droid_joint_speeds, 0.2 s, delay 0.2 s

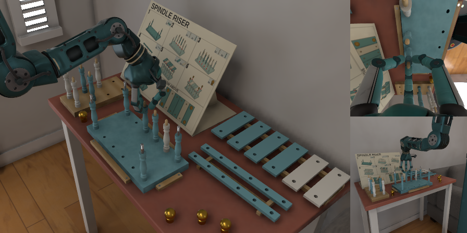R joints -1 2 96 -26 -67 -138, 451 -37 121, 1 -1 -100, -79 61 -1, 18, tips 0 -18 152, 15 9 152, -15 9 152. Torso joints 812. Base. Camera -78 -726 763, 54 57 -62, 74 -68 1

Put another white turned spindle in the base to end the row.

[-0.29, 0.11, 0.28, -0.08, -0.50, 0.04, 0.75, 0.000, 0.000, 0.000, 0.000, 0.000, 0.000, 0.000, 0.000, 0.000, 0.000, 0.000, 0.000, 0.00]
